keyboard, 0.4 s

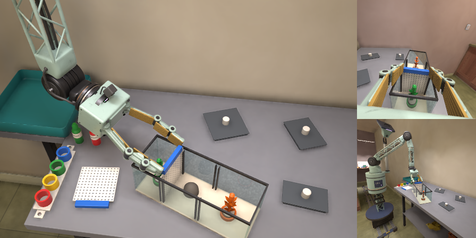R -33 703 554, 82 34 -47, -50 0 -87, 93. Base. Camera 1653, 0 72 69, 100 0 0

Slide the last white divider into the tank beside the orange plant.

> z17
